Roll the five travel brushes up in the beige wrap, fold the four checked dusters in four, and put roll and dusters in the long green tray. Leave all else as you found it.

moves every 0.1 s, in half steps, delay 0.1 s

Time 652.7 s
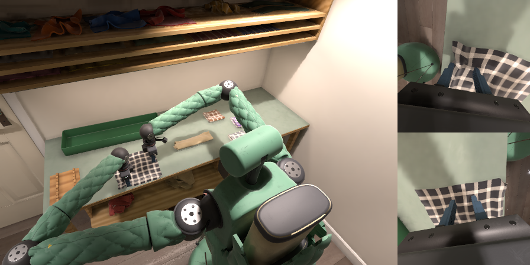C543 R443751458501600500543500410036e552662512 L413762424500600500456500590044e373698305

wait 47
L502500501500500500504
hold
L502498501
hold
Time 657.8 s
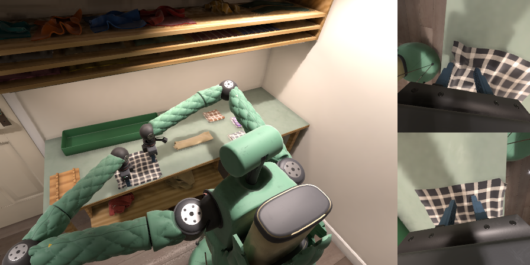C543 R443751458501600500543500410036e552662512 L413762424500600500457500590049e373698306

L502500501502500501505
hold
L502498501
L502490501
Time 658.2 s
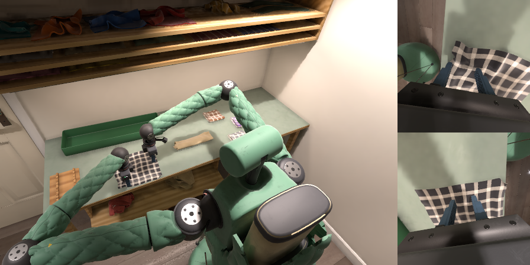C543 R443751458501600500543500410036e552662512 L413762425500600500457500590054e373698306

L500480503
L500470503
R503496500 L500466503e499490507
L502474501e499488510
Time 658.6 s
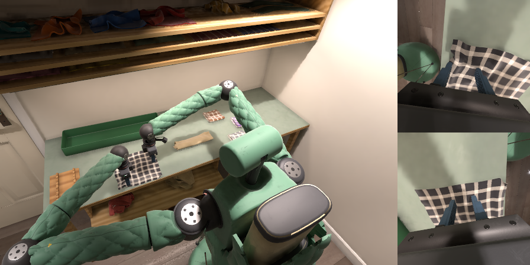C543 R443751458501600500543499410036e552662512 L412759425500600500457500590054e373698306

hold
hold
hold
hold
R496500499 L497494513500500500496
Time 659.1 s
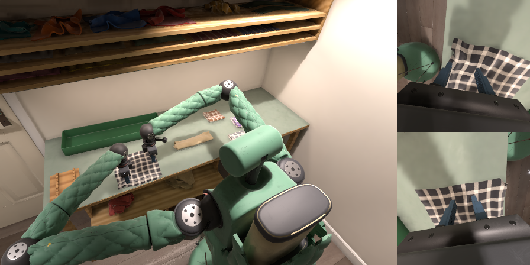C543 R443751458501600500543500410036e552662512 L412756426500600500457500590054e373696306

R490502497 L492492528500500500491
R484504497 L489492538
R483502496 L486490541500500500496
R481502494 L485490542
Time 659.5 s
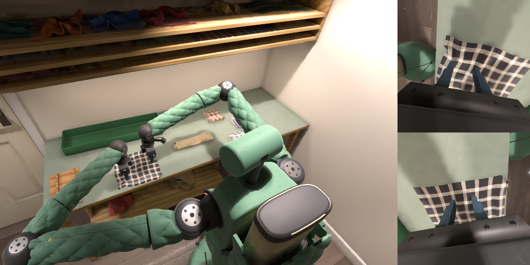C543 R440752458501600500543499410036e550663511 L410755431500600500457500590045e371695312

R482502493 L486490541500500500495
R485502495 L489490535
R490502497 L492492528
R494500498 L497494516
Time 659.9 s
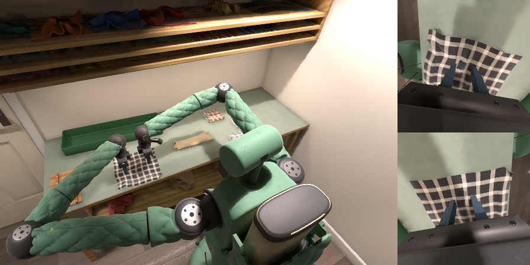C543 R436753457501600500543499410036e546664509 L407754440501600500457501590036e370693320

L500494506
hold
hold
R500508497e488508495 L503508500
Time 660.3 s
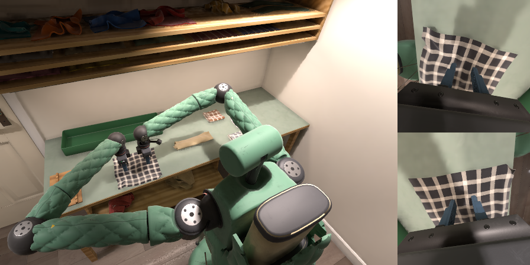C543 R435754457501600500543500410036e545665509 L406754442500600500456500590036e369693322

R500520494500502500500 L500520500502502501500
R500526494500504500500 L498526499500504500500
R500528494502504501500 L500528500500504500500
R500524494500504503500 L502524501500504500500e498502509
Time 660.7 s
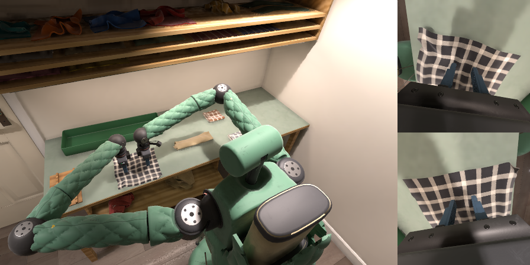C543 R435757456501600500542499409036e544666508 L406757442500600500457500590036e369694322

R500518494499504502500 L501520498500504500500e499498510
R501508498500502500500 Le499500504
R503502500 L501500498
hold
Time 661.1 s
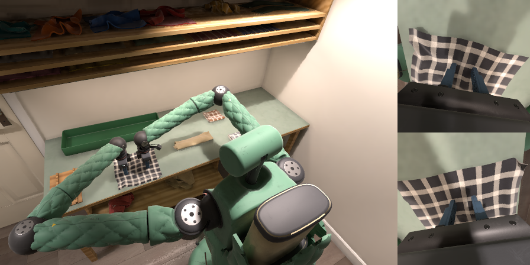C543 R434762455500600500540500408036e542668508 L406762442500600500460500592036e369694322

hold
R503500500500500500494 L503500500499500502494
hold
hold
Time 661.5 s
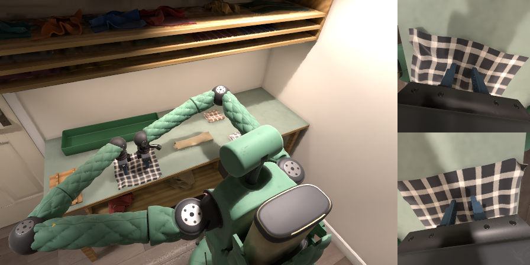C543 R434762455500600500540500408030e542668508 L406762442500600500460500592031e369694322

L501498498
R501500498500500500496 L501498498500500500496
hold
R503500500500500500497
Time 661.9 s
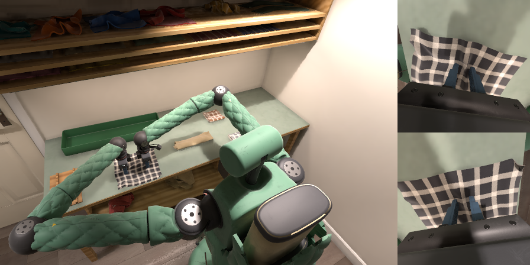C543 R434762455500600500540500408026e542669508 L405762442500600500460500592026e369694323

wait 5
R503500500500500500503
hold
hold
hold
R503500500500500500503
hold
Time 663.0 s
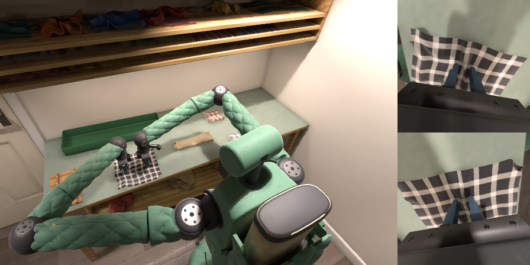C543 R434762455500600500540500408025e542669508 L405762442500600500460500592026e369694322

R503500500500500500497
hold
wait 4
R503500500500500500503
hold
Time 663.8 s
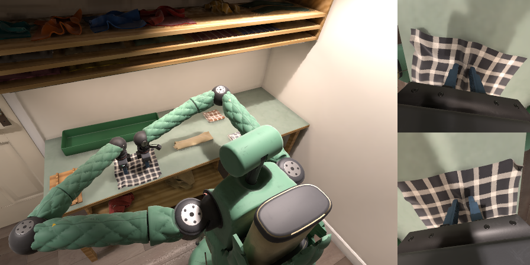C543 R434762455500600500540500408024e542669508 L405762442500600500460500592026e369694322

hold
R503502500500500500497
hold
hold
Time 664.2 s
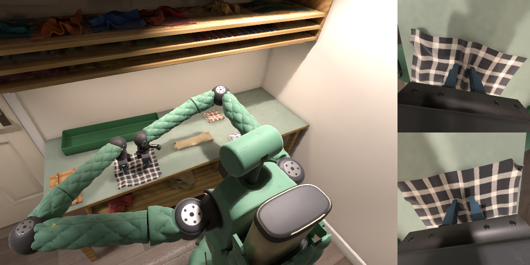C543 R434762455500600500540500408024e542669508 L405762442500600500460500592026e369694322

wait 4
R504500498500500500503
hold
R503502500500500500497 L501500498500500500496
hold
hold
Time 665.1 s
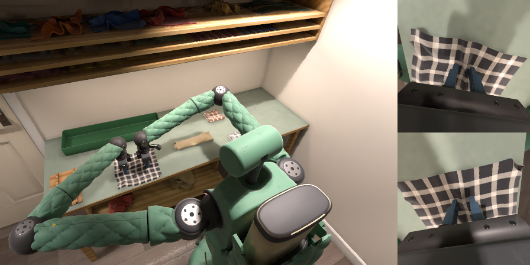C543 R434762455500600500540500408026e542669508 L405762442500600500460500592026e369694322

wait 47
R503500500500500500497 L503498500500500500495
hold
hold
R504500498500500500497
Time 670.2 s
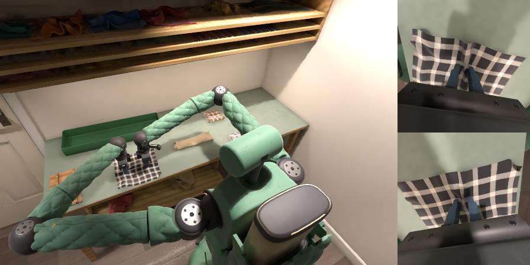C543 R434762455500600500540500408018e542669508 L405762442500600500460500592017e369694322

hold
hold
R503500500500500500497 L501500498500500500496
hold
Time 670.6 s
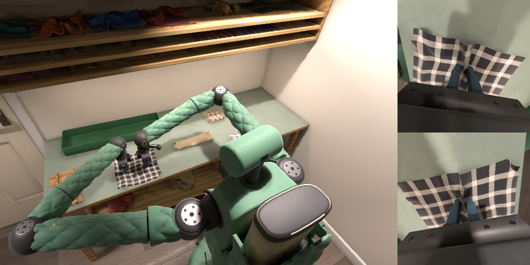C543 R434762455500600500540500408015e542669508 L405762442500600500460500592017e369694322

hold
hold
R503502500500500500497 L503498500500500500496
hold
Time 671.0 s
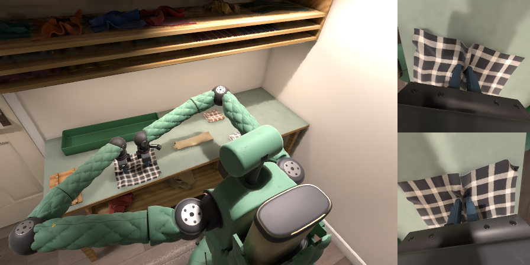C543 R434762455500600500540500408009e542669508 L405762442500600500460500592010e369694322

hold
hold
R504500498500500500497 L501500498500500503497
hold
R503500497500500500505 L501500498500500500500
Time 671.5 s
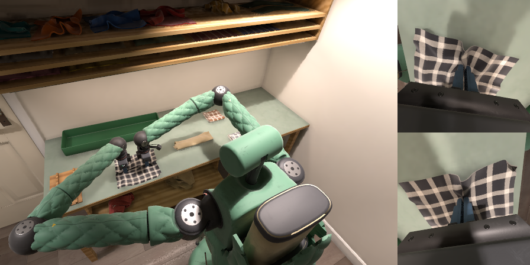C543 R434762455500600500540500408003e542669508 L405762442500600500460500592005e369694322

hold
R503500500500500500495
hold
hold
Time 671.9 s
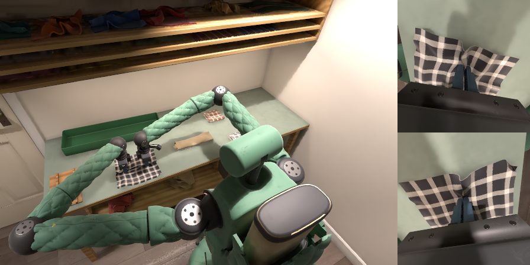C543 R434762455500600500540500408002e542669508 L405762442500600500460500592005e369694322

hold
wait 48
R504490501500498500500 L503488500500498500500
R505478504500494500500 L506478500500496500500
R506468508500494500500e503492500 L507468501500494500495
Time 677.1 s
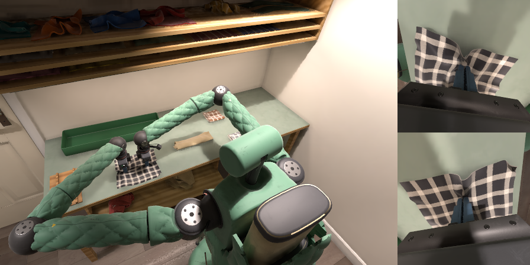C543 R434761455500600500541500409002e543669508 L405761442500600500459500591003e369694322

R508462509500496500500 L509462502502494501500
R511460512506496502500 L512458508505498504500
R517458517509498505500 L517458514509500505500
R522454524510500506500 L523454522510500506500
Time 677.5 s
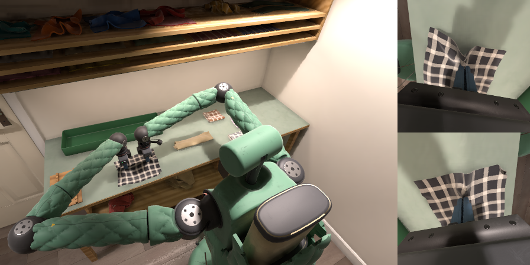C543 R436754458499600502544503410002e546664509 L407753444499600503457497590002e369692323

R529452528512500505500e527464502 L526452528512500505500
R532454530512500505500e528462501 L530452533512500505500
R531456532512498505500 L532456533513502506500
R532462533513492506500 L532462533513508506500
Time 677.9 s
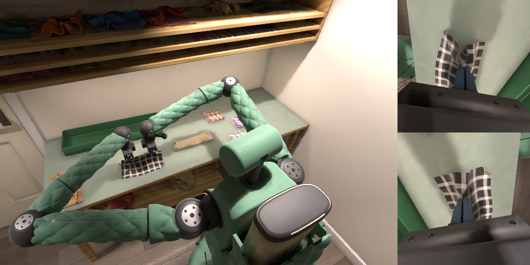C543 R442744464495599511544512411002e554655510 L413744450495599511457488589002e369689327

R534464534513486509500 L534464534513514506500e498482527
R536464538515484510500 L537464540516516506500
R537468537515484510500 L538466538518516507500
R535472536516482509500e546484511 L537474537518516507500
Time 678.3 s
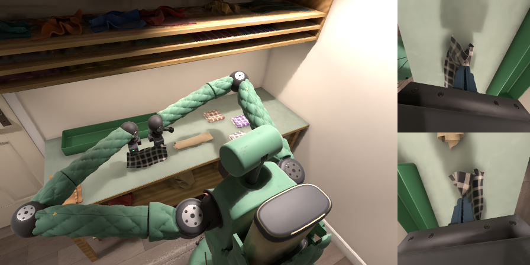C543 R449737472487597520551524418002e565648512 L420736458492597523467476591002e369685333

R530476533515482507500e542486510 L531478534516518506500
R525484529511480509500e544498514 L528482529516522503500
R522488524509474511500 L526488525516526500500
R521490521509472511500 L525490524514528499500
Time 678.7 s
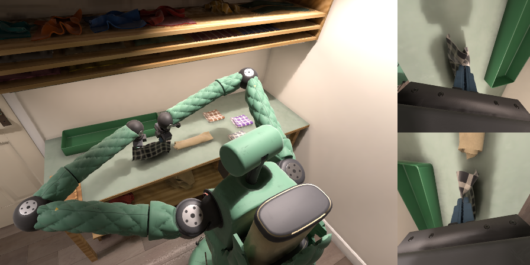C543 R455733479476593526561536429002e576644514 L427732465493593536482464592002e369684337

R520490520508470512500 L523490522514530499500
R518492518508470512500 L523490520514530499500
R520492517508470512500 L523490520514530499500
R517492514507470511500e545524518 L520492517513530500500
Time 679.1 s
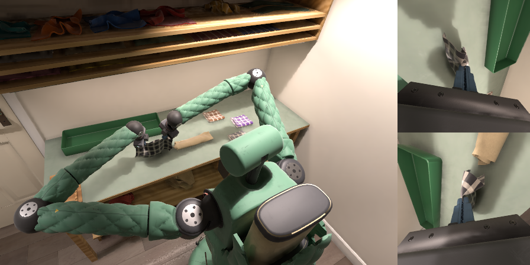C543 R459731484462589526572545447002e589646518 L432731471504589545502455589002e369686336

R512492513507470511500e544524516 L518494516513530500500
R509494511507470511500e539526515 L515494513514530499500
R506496508507470511500e537526516 L515494510514530499500
R503494505507468511500 L513494509513532498500
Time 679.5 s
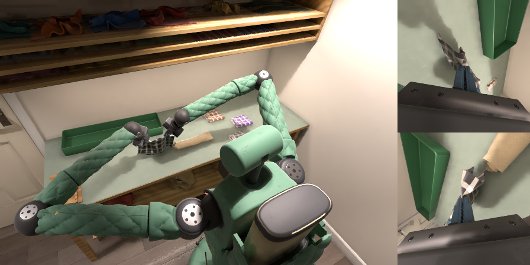C543 R461730487450584520578554467002e600650521 L435730474515584552522446581002e368688335

R500494503505470510500 L511494509510532498500
R498496499501468508500 L509496508507532498500
R497498497499468507500 L510498503505532497500e499504504
R495498496499468507500 L509496502504532495500
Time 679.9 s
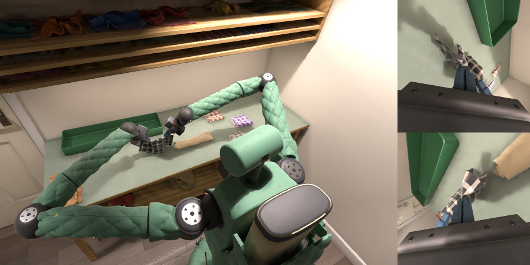C543 R460730487441581509580559487002e607655524 L437730476529580552539441570002e368691333

R495496496499468507500 L507494501504532495500
R495496496499466507500 L509498502505534497500
R494496495499466507500e505538512 L509498502505534497500
R494498495500468506500 L509498502504532495500
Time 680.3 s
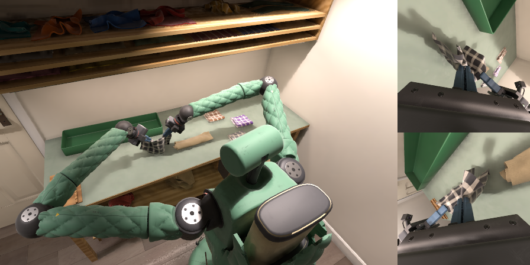C543 R459730486437578493577563507002e611662526 L439730476544578545553437556002e368692334

R497496495500468506500 L510496501504532495500
R497498492499468507500 L510498501505532497500
R492498493498470506500 L513498503505530497500
R484500489500476503500 L520500507501524498500
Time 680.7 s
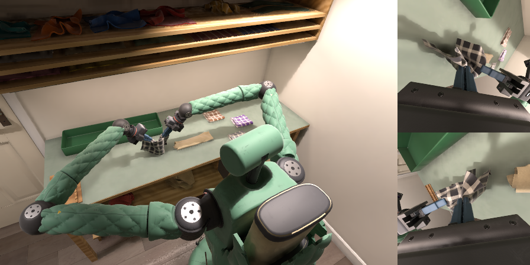C543 R457730485438575478571566525002e613670528 L440730477556575536563433540002e368694338

R478502486502482501500e465530504 L526500509500516500500e498498543
R488500490 L516498506500508500500
L507496501
R503494497
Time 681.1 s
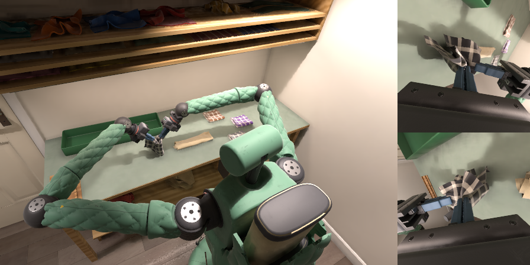C543 R453731484440575471567567533002e608676529 L444730479560574530566433533002e368694344

hold
hold
hold
hold
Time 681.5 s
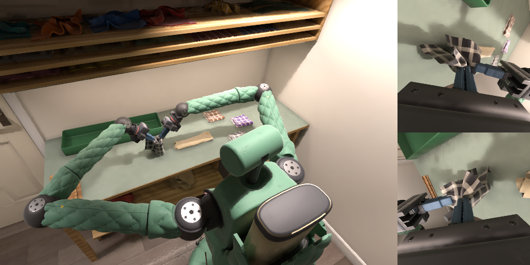C543 R453731483440575471567567532002e608676529 L444730479560574530566433533002e368694344

hold
hold
hold
hold
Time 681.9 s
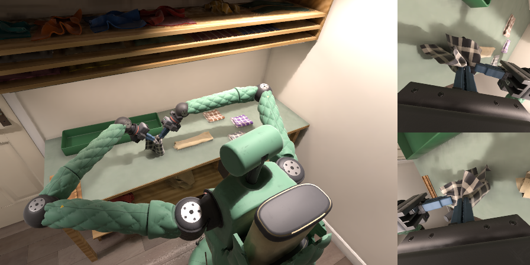C543 R453731483440575471567567532002e608676529 L444730479560574530566433533002e368694344

hold
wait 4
R504498498
R505506494 L505504494
R506512490 L508512488
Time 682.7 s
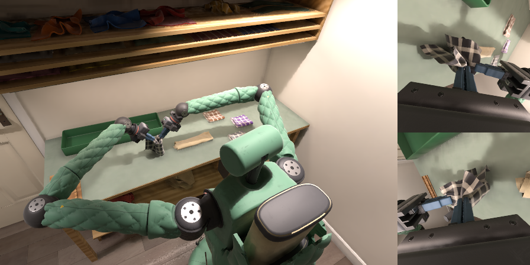C543 R453731483440575471567567532002e608676529 L444731479560574530566433533002e368694344

R506512484500498500500 L507512485
R507508480 L507508482
R508504475 L508506475
R508502470e486494498 L507504467501502498500
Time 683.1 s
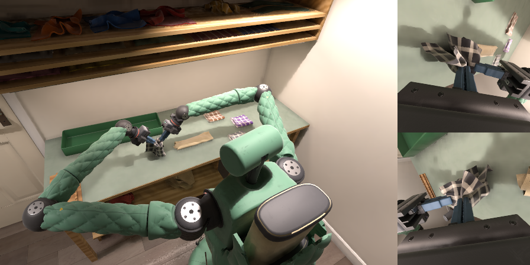C543 R454734480440575471567567533002e608677530 L445734475560574530566433533002e368695341

R507500464501500498500e481490497 L506502463
R506498463e479494497 L504500464
R506500468 L505500470
R505498475498500499500 L505500475501500498500
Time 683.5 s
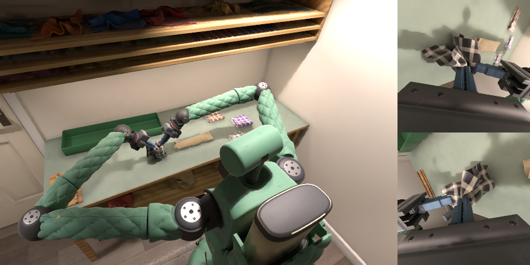C543 R455734473441575471568566533002e606673529 L445735468561573530566432532002e368696334

R505498485 L505498485
hold
hold
hold
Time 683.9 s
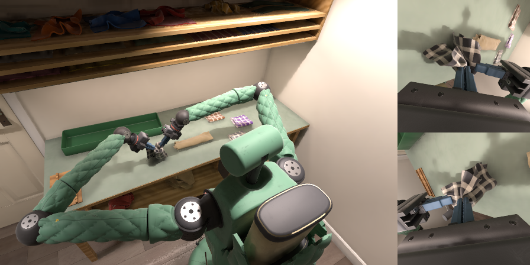C543 R455735470441576471568566533002e605673529 L446735465562573530565431532002e368697330

hold
hold
L501498498499502502500
R501498498502502501500 L501498498499514504500
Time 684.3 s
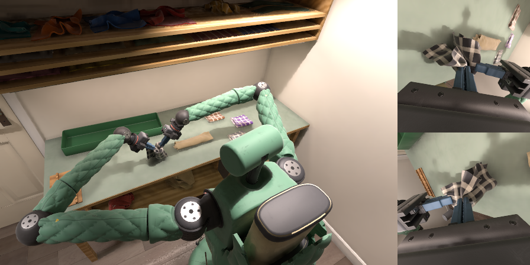C543 R455735470441575471568566533002e605673529 L446735465562573530566432532002e368697330

R501498498502504501500 L501496498500526506500
R504498498500506500500 L501496498498532506500
R504498498500506500500 L501498496496532507500e498494548
R503496497500506500500 L501498496498532509500
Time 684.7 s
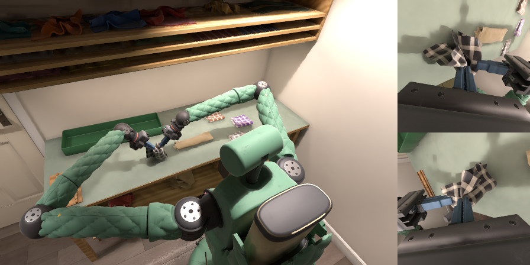C543 R455735470440575473569566530002e605671528 L446735465563576517573435519002e368697336

R504496495500506500500 L500496494499530507500
R502498491501504498500 L498500493499520504500
R500500487503500497500 L499504489500508500500
R495500478503500497500e474490496 L496506480
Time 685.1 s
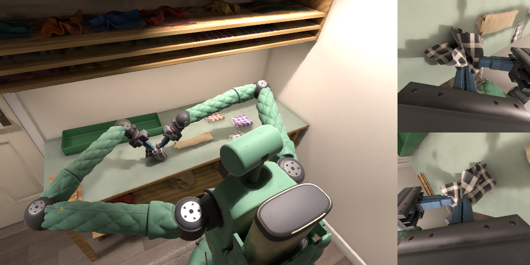C543 R455735468440576476571565528002e604669528 L445736463562578505578438506002e368696342

R493502471501500496500 L492510472
R492504467502500494500 L492514467500502497500
R492506469 L493514468
R492504472503500497500 L493512471500500497500
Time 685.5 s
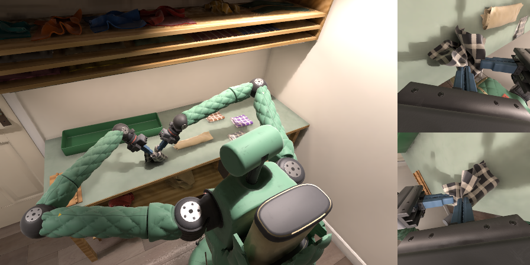C543 R453736462443579477573562529002e598665526 L443739457564577504577436505002e368698336

R495502478503500497500 L497510476
R499500486 L499504486
L501498496
hold
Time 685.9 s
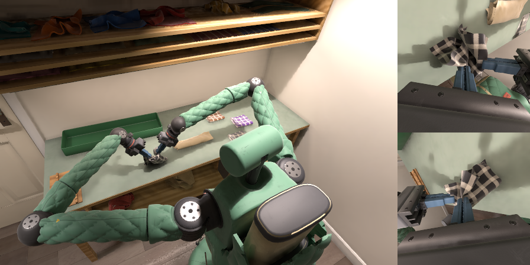C543 R452737459444580478574560530002e593664525 L442741453564576504576435505002e368699331

hold
R501496498
R497496497501498498500 L497498497500496500500
R487496497501496498500 L487498497501488498500
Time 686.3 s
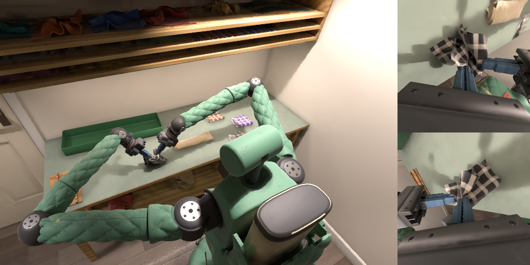C543 R452737459444580478574560530002e593664525 L441741453564576504576436505002e368699331

R477498493500494497500e466510497 L477498496503484497500
R471498494501494496500 L471500494501482496500
R467498495503494497500 L470500495500482497500
R467498495501494498500 L469500497501482498500
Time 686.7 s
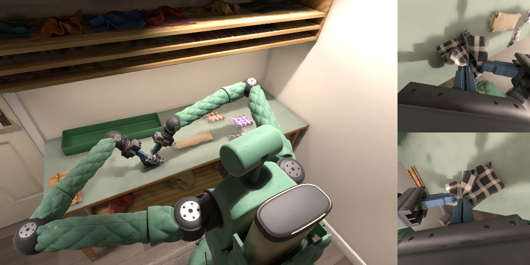C543 R446737458447582476574558534002e587664524 L436741452565575513573433515002e369700324

R467498495501496498500 L469500497501482498500
R464500496503498497500 L466504497501484496500
R463502497503500497500e449508488 L463508497501484496500e504500477
R460504497503500497500e448508487 L463512497503484497500
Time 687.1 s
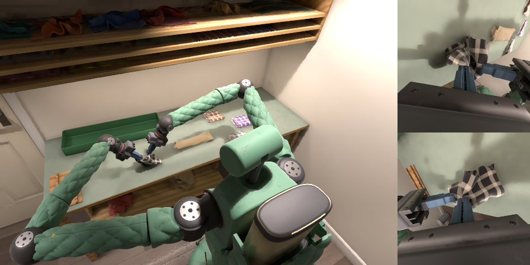C543 R437738457450583475575556536002e578666523 L428743452565573522569432523002e370701317

R463504497503500497500e452512488 L466510497503484497500
R471504497503500497500e455514488 L470510498501486496500
R481502497e470512492 L479506500501488498500
R492498501
